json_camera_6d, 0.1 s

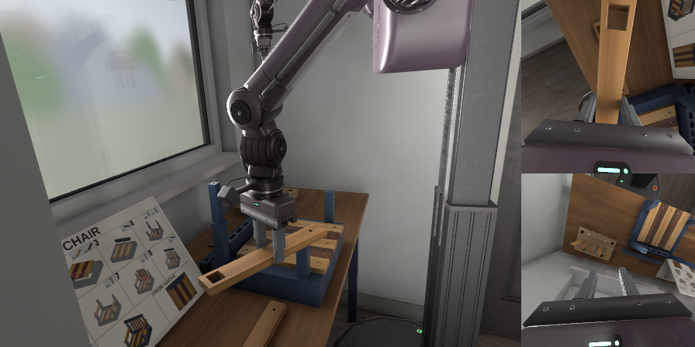R 21 -375 1153, 8 96 29, -3 29 -96, 40. L 19 152 600, 7 96 28, -62 -18 76, 42. Base. Camera 546, -7 -96 -29
{"right": {"position": [0.021, -0.375, 1.153], "rotation": [0.997, -0.064, -0.053, -0.032, 0.289, -0.957], "gripper": 0.040}, "left": {"position": [0.019, 0.152, 0.600], "rotation": [-0.782, 0.229, -0.580, -0.619, -0.182, 0.764], "gripper": 0.042}, "base": [0.000, 0.000, 0.000]}

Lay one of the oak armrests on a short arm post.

{"right": {"position": [0.021, -0.375, 1.153], "rotation": [0.997, -0.063, -0.052, -0.032, 0.289, -0.957], "gripper": 0.040}, "left": {"position": [0.013, 0.128, 0.620], "rotation": [-0.866, 0.203, -0.456, -0.494, -0.218, 0.842], "gripper": 0.032}, "base": [0.000, 0.000, 0.000]}
